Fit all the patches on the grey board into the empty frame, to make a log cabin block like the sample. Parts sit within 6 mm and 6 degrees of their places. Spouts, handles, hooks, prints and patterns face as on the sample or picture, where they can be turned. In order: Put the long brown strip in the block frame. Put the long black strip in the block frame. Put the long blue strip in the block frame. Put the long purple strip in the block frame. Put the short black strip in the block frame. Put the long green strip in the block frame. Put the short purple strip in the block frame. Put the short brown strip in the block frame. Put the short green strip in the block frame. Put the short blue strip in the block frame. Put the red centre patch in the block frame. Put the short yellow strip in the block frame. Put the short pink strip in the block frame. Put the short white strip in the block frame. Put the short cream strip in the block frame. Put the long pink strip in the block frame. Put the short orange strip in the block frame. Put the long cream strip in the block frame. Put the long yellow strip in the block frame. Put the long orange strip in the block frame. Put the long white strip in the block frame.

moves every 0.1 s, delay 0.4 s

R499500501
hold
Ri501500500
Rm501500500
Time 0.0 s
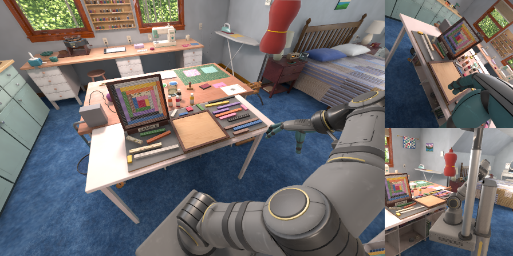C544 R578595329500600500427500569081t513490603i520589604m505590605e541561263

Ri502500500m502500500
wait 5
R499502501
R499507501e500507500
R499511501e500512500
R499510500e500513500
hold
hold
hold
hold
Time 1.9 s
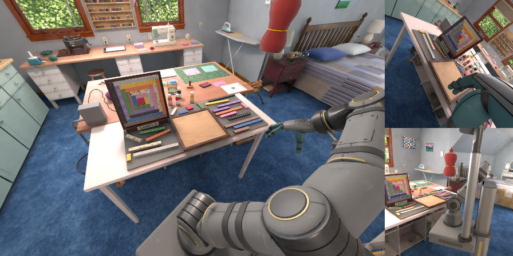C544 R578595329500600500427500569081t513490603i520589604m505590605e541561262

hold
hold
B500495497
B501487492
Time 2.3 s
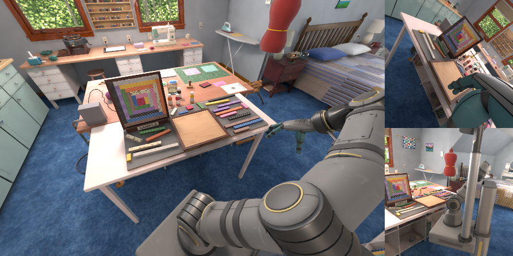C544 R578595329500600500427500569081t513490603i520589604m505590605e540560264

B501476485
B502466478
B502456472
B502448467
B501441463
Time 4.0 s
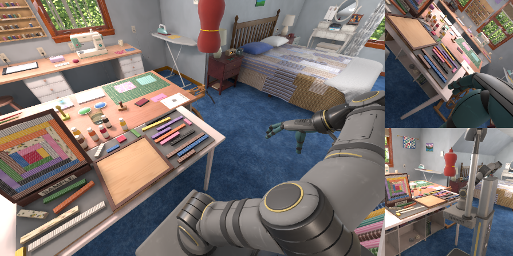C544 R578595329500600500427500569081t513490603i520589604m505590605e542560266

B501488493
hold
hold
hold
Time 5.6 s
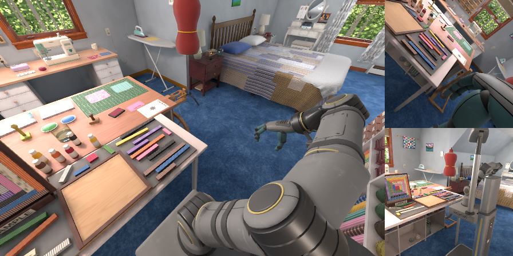C544 R562601334500600500427500569048t513508605i520566605m505570605e529555261

R444521518t500505499i500497499m500496499
R443521518t500502500i500499500m500499500
R444521518t500504499i500498499m500498499
R443521517t500499500i500501500m500500501
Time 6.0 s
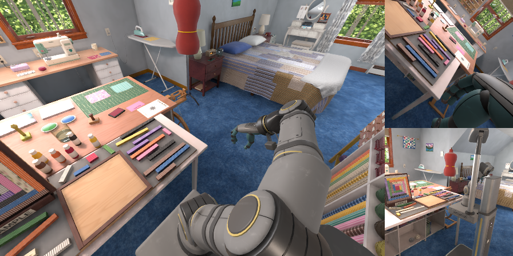C544 R542609340500600500427500569031t513517605i520560605m505561605e524555257

R443521518t500499500
R443521518m500501500
R444521518
R444521518
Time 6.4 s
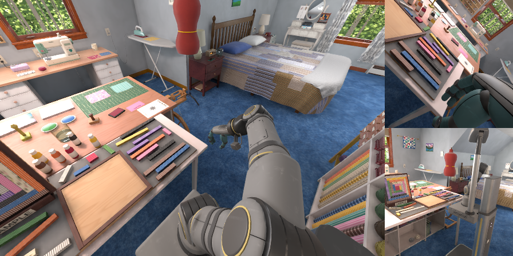C544 R522617346500600500427500569026t513520604i520558605m505559605e523555257

R447519517
R452517515
R462513512
R473509509
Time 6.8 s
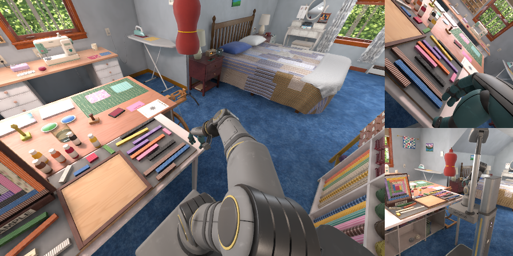C544 R501625352501600500427501569028t513519604i520560605m505560605e521552264

R485505506
hold
hold
hold
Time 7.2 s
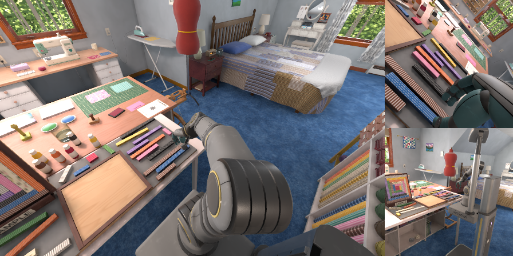C544 R485631357500600500427501569028t513519604i520560605m505560605e518550272

hold
hold
hold
R500499502
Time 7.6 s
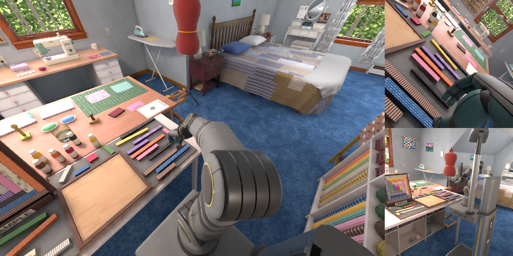C544 R483632358500600500427500569028t513519604i520560605m505560605e517550273

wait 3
R495507501
R489515502
R480527503
R472536504
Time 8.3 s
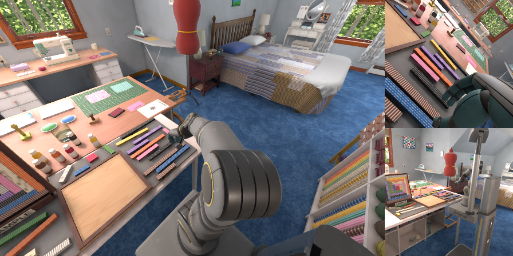C544 R483632358500600500427500569028t513519604i520560605m505560605e517550273

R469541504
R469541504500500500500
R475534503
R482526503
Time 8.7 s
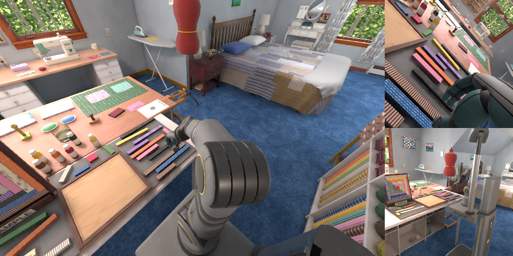C544 R477640359500600500427500569028t513519604i520560605m505560605e513549280

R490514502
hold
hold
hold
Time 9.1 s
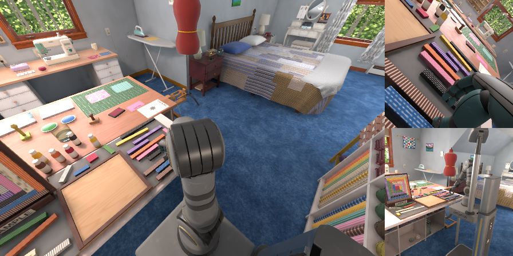C544 R467653360500600500427500569028t513519604i520560605m505560605e500551291

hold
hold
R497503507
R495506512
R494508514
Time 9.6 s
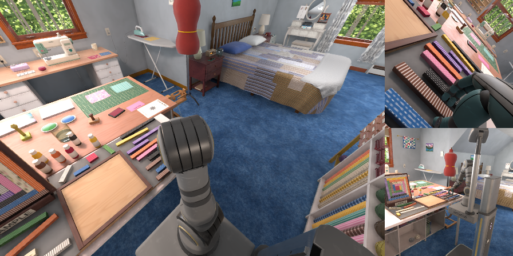C544 R466655360500600500427500569028t513519604i520560605m505560605e499551292

R496508510
R498510506
R500512503
R500509501
R501504499
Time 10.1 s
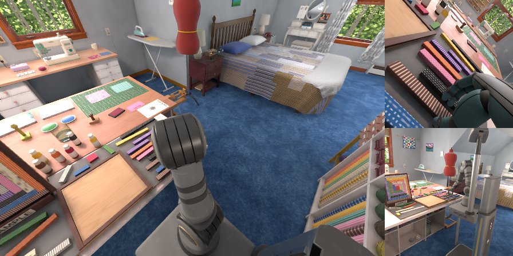C544 R465657363500600500427500568028t513519604i520560605m505560605e494553296

R503501497
R505500495
hold
hold
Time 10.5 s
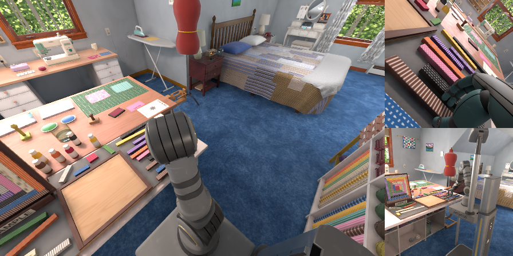C544 R465661364500600500427500569028t513519604i520560605m505560605e492554298

R499502501
R498503502
hold
hold
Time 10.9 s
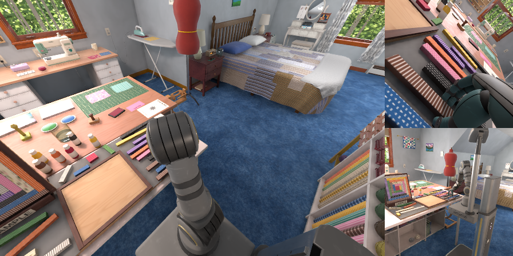C544 R466661363500600500427500569028t513519604i520560605m505560605e493554298

R500500501
hold
hold
R500501500t500505500i500496500m500496500
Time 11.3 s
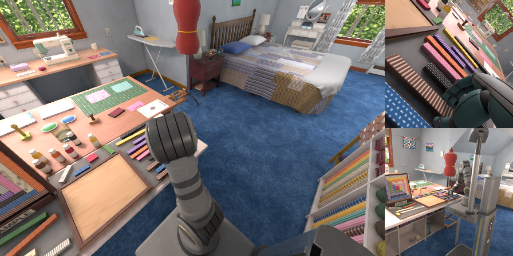C544 R465661363500600500427500569028t513519604i520560605m505560605e492554298

hold
Ri500496500m500496500
R500500501t500504500i500496500m500495500
Rt500499500i500496500
R500498501t500503499i499500500m500500499
R500489500t501508498i500499499m500499499
